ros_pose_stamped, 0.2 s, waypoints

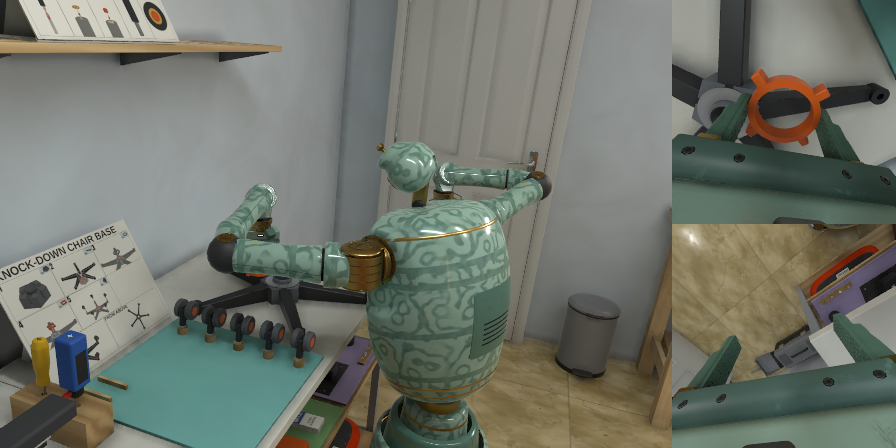R 328 -428 161, 0 -1 -100, 0 100 -1, 110. L 524 208 132, -1 2 -100, 54 84 1, 75. Base. Camera -636 1159 791, 64 -70 -32, -72 -69 7
right_pose: {position: {x: 0.3277, y: -0.4283, z: 0.1609}, orientation: {x: 0.000, y: 1.000, z: -0.004, w: 0.001}}
right_gripper: {position: 0.1100}
left_pose: {position: {x: 0.5240, y: 0.2080, z: 0.1324}, orientation: {x: -0.279, y: -0.960, z: -0.008, w: 0.006}}
left_gripper: {position: 0.0750}
base: {forward: 0.0000, left: 0.0000, turn_left: 0.000}

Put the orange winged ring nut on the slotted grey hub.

right_pose: {position: {x: 0.3271, y: -0.4286, z: 0.1617}, orientation: {x: 0.000, y: 1.000, z: 0.000, w: 0.001}}
left_pose: {position: {x: 0.5297, y: 0.1548, z: 0.1237}, orientation: {x: -0.134, y: -0.991, z: -0.005, w: 0.004}}
left_gripper: {position: 0.0653}
base: {forward: -0.0002, left: 0.0005, turn_left: 0.000}
